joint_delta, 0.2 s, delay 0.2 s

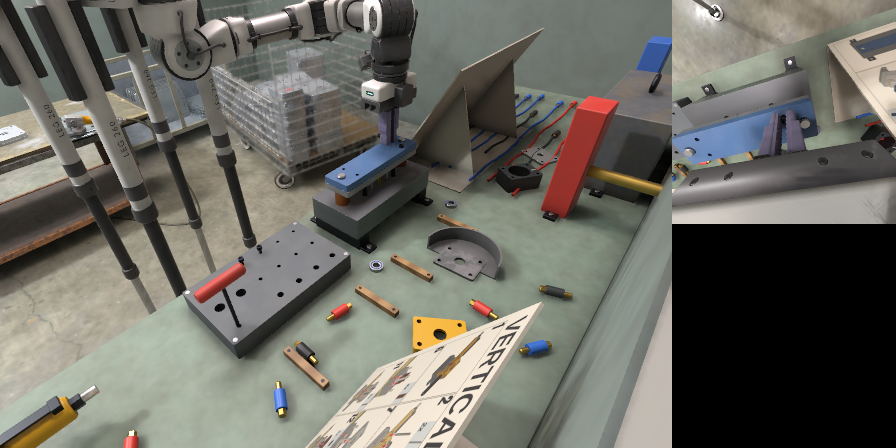R joints -66 92 81 111 85 96 152, 695 82 994, 1 -1 -100, 31 95 0, 8. Torso joints 668. Base. Camera 966 -597 1343, -41 67 -62, 87 48 -5

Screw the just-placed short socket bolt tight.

R497507504504496495345515 B500500500
